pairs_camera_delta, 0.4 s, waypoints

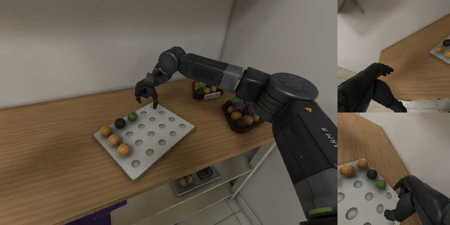R -91 -38 594, -3 77 63, -87 -33 36, 40, tips 15 9 125, 15 84 126, 6 44 74, -10 40 66, -21 39 59. L -345 92 200, -3 77 63, 68 48 -55, 96, tips 15 12 123, 21 -106 124, 4 -106 125, -13 -107 122, -28 -104 102. Base. Head -15 33. Camera 451, 3 -77 -63

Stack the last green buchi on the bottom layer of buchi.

R: position x=-69 y=+15 z=+6 rotation rx=+0.5 ry=-8.3 rz=-6.4 thumb thumb_x=+0 thumb_y=+0 thumb_z=+0 index index_x=+0 index_y=+0 index_z=+0 middle middle_x=+0 middle_y=+0 middle_z=+0 ring ring_x=+0 ring_y=+0 ring_z=+0 little little_x=+0 little_y=+0 little_z=+0 | L: position x=-1 y=+0 z=+0 | base forward=+0 left=+0 turn_left=+0.0 | head pan=-0.1 tilt=+0.0
